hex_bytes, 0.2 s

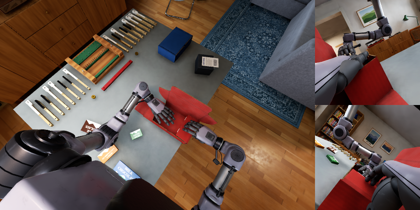R 186 691 63, -46 83 32, -68 -56 47, 74, tips 15 3 124, 25 91 125, 5 92 125, -15 91 122, -37 90 109. L 14 752 157, 25 84 -48, -69 50 52, 30, tips 56 -104 75, 30 -143 97, 5 -153 102, -20 -145 97, -44 -121 86. Base. Camera 1523, 0 95 32, 100 0 0

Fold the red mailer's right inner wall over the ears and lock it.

7FF7EF7E78008008004018008008008008008008008008008008008008008008007E78007ED8037D37FEB028038067F0800800800800800800800800800800800800800800800
